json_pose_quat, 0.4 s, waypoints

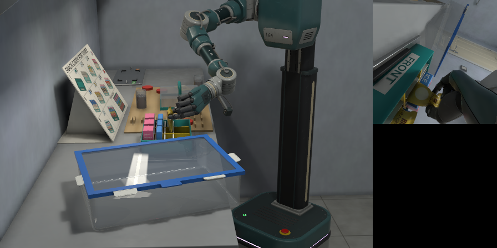R 722 42 119, 65 -69 -32, 72 70 -3, 15, tips 15 26 125, 16 68 125, 6 43 72, -10 41 65, -21 39 58. Base. Camera 1830 1192 644, -67 -66 -33, -70 72 -2
{"arm": {"position": [0.722, 0.042, 0.119], "rotation": [0.530, 0.307, 0.753, -0.239], "gripper": 0.015, "thumb": [0.015, 0.026, 0.125], "index": [0.016, 0.068, 0.125], "middle": [0.006, 0.043, 0.072], "ring": [-0.010, 0.041, 0.065], "little": [-0.021, 0.039, 0.058]}, "base": [0.000, 0.000, 0.000]}

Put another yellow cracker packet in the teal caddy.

{"arm": {"position": [0.723, 0.042, 0.089], "rotation": [0.531, 0.307, 0.753, -0.238], "gripper": 0.014, "index": [0.016, 0.067, 0.125], "middle": [0.006, 0.043, 0.073], "ring": [-0.010, 0.041, 0.064]}}
